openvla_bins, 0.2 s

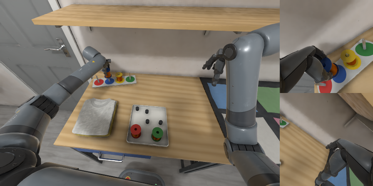R 325 -85 486, 0 66 75, 15 -74 65, 96, tips 17 -13 122, 29 106 123, 6 107 125, -18 107 121. L -250 -161 794, 0 66 75, 1 75 -66, 35, tips 17 -21 123, 26 -73 124, 6 -72 124, -14 -43 56. Base. Head 9 49. Camera 1401, 0 -66 -75

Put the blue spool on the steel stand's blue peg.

128 128 128 128 128 128 255 128 128 128 128 128 128 128 128 128 128 128 128 128 131 131 128 128 128 52 128 128 128 128 128 128 128 128 128 128 128 128 128 128 128 128 128
